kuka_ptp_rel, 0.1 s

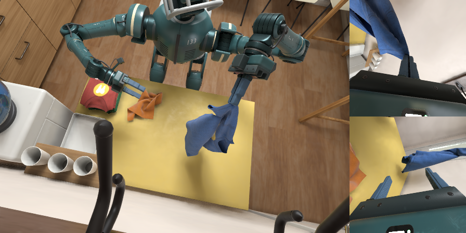R joints 68 71 -55 123 -45 45 -134, 392 -113 1015, 15 94 -32, 5 31 95, 90. L joints 144 47 -88 90 92 -77 -25, 492 212 1322, 88 -19 -43, 47 38 79, 2. Torso joints 260. Base. Camera 741 70 1796, -33 -1 -94, -21 98 6

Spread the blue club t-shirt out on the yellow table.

R: PTP_REL {A1 -0.15, A2 -0.03, A3 0.08, A4 -0.08, A5 0.28, A6 0.05, A7 -0.29}
L: PTP_REL {A1 0.00, A2 0.15, A3 0.03, A4 0.24, A5 -0.16, A6 0.14, A7 0.12}
L: GRIP(1.8)
